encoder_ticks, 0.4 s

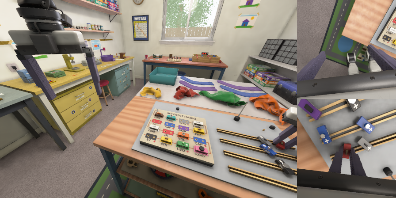R joints 90 108 -85 93 -91 88 -134, 286 -651 34, 10 -6 -99, 87 49 6, 19. L joints 139 19 -121 70 -44 97 -140, 487 147 277, 0 0 -100, 0 -100 0, 128. Torso joints 199. Base. Camera 157 -20 430, 83 -19 -53, -22 -97 0
3067,3273,1083,3111,1008,3051,526,19,3634,2268,666,2844,1549,3155,460,128,199,0,0,2048

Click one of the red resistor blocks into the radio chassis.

3068,3271,1103,3111,1009,3072,528,0,3634,2268,666,2844,1549,3155,460,128,199,0,0,2048
